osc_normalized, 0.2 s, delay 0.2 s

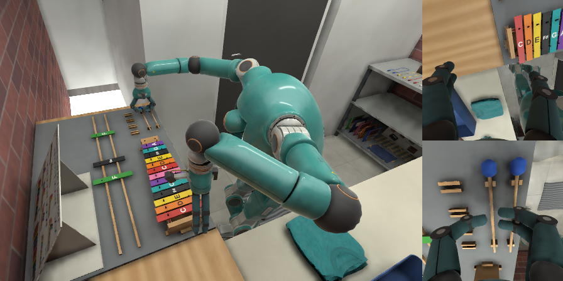R 561 -344 876, 1 0 -100, -95 -31 -1, 16, tips 0 -17 129, 12 16 130, -12 16 131. L 339 402 1080, 0 0 -100, 0 -100 0, 126, tips 0 75 145, 12 -74 147, -12 -74 147. Base. Camera 396 797 1646, -14 -75 -65, -99 12 8

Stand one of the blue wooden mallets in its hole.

[0.000, 0.000, 0.000, 0.000, 0.000, 0.000, 0.74, 0.000, 0.000, 0.000, 0.000, 0.000, 0.000, 0.000, 0.000, 0.000, 0.000, 0.000, 0.000, 0.000, 0.000, 0.000, -1.00, 0.000, 0.000, 0.000, 0.000, 0.000, 0.000, 0.000, 0.000, 0.000, 0.000, 0.000, 0.000]
